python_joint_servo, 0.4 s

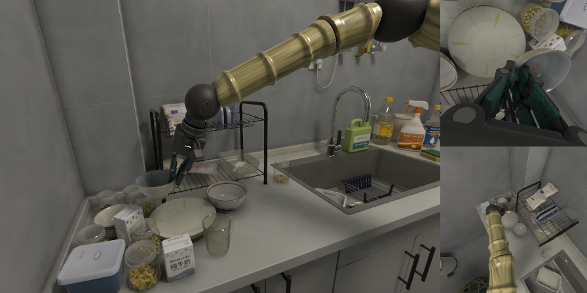R joints 118 12 44 73 112 45 -79, 996 -22 203, 43 7 -90, 67 64 37, 8. Torso joints 704. Camera 572 384 469, 52 -79 -31, -84 -54 -4
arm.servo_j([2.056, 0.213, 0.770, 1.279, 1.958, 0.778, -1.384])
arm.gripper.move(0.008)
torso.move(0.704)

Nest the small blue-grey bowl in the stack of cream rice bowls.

arm.servo_j([1.873, 0.073, 0.880, 0.842, 2.057, 0.891, -1.679])
arm.gripper.move(0.000)
